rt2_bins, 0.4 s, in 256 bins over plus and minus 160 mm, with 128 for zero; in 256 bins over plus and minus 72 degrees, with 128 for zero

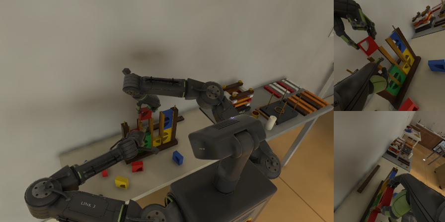R 518 22 1063, 21 12 -97, 0 -99 -12, 50, tips 15 14 124, 24 79 125, 6 80 125, -10 43 56, -22 42 51. L 439 88 921, 20 -16 -97, -79 55 -26, 0, tips 27 -83 87, 27 -143 97, 5 -40 64, -10 -37 59, -21 -38 54. Base. Camera -190 346 1736, 64 -40 -66, -49 -87 5

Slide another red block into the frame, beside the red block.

0 128 128 122 122 128 128 161 128 128 128 128 128 128 128 128 128 128 128 128 128 128 128 136 125 128 128 128 128 255 128 128 128 128 128 128 128 128 128 128 128 128 128 128 128 128 128 128
